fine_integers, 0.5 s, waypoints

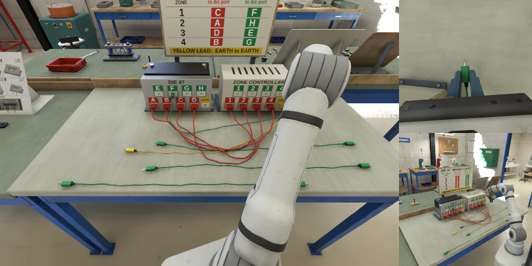R 518 -531 80, 5 -44 -90, -98 17 -14, 15. Base. Camera 3 125 550, 70 -22 -68, -30 -95 0
51763,-53053,8027,17957,-22061,5562,1503,0,0,0

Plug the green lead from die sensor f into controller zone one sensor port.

53701,-46406,14090,21983,-18887,6117,0,7,0,0
